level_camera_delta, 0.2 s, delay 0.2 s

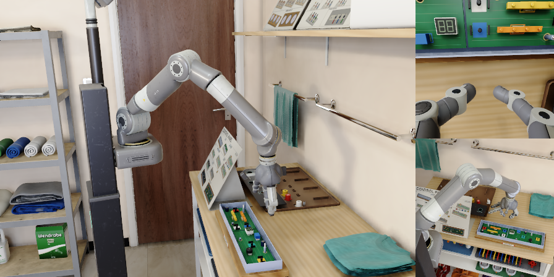R 206 633 1382, 5 100 5, -7 -5 100, 25, tips 0 -25 176, 30 125 156, 0 23 178, -30 122 159. Base. Camera 738, -1 26 97, 100 4 0

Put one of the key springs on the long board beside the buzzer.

R549499608500473497501t500500500i500500500m500500500r500504496 B500500500
